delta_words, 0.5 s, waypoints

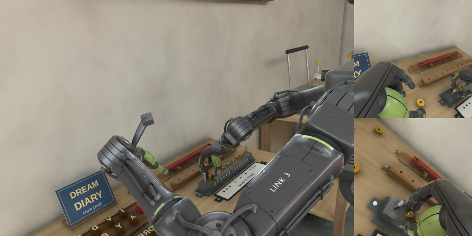R 82 486 864, -3 100 3, -73 -4 68, 23, tips 15 29 124, 24 65 126, 7 70 126, -10 40 63, -22 40 56. L -80 356 696, 60 70 39, 55 0 -84, 24, tips 15 -19 124, 15 -75 125, 6 -43 75, -10 -40 66, -21 -39 60. Base. Camera 538, -2 29 96, 100 8 0

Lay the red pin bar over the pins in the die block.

R right 5 up 35 away 10 tipaway 0 close 4t500500500i500499500m500494499r500500503l501499503 L right 0 tipaway 0 open 1t500501500i500500500m500500500r499500500l500500500 B500500500
